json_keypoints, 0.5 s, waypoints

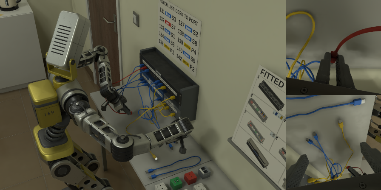R 413 -389 186, 2 53 -85, -100 3 0, 100. L 381 27 88, 56 -8 -83, 27 96 9, 12. Base. Camera -209 -1341 1245, 37 73 -57, 89 -45 0
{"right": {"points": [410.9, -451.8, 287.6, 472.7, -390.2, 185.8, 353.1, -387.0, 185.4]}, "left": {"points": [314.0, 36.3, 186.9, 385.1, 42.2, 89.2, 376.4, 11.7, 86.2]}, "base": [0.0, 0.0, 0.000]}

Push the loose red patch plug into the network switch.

{"right": {"points": [410.9, -451.9, 287.4, 472.7, -390.3, 185.6, 353.1, -387.1, 185.2]}, "left": {"points": [343.1, 46.6, 254.0, 411.8, 5.7, 164.0, 410.5, -12.0, 173.2]}, "base": [0.2, 0.0, 0.000]}
